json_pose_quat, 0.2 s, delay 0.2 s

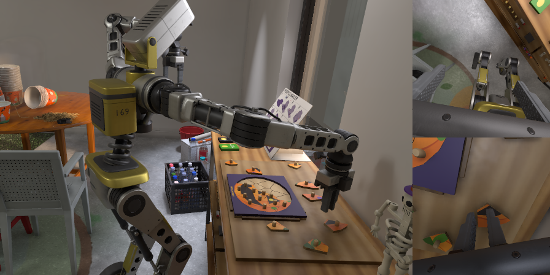R 342 -622 71, 0 1 -100, 99 -12 0, 18. L 287 184 310, 0 0 -100, 0 -100 0, 110. Base. Camera -435 -988 549, 59 73 -34, 79 -61 6
{"right": {"position": [0.342, -0.622, 0.071], "rotation": [0.002, -0.749, -0.662, -0.003], "gripper": 0.018}, "left": {"position": [0.287, 0.184, 0.310], "rotation": [0.001, 1.000, 0.000, 0.000], "gripper": 0.110}, "base": [0.000, 0.000, 0.000]}

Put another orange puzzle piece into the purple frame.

{"right": {"position": [0.352, -0.655, 0.066], "rotation": [-0.001, -0.749, -0.663, 0.000]}}
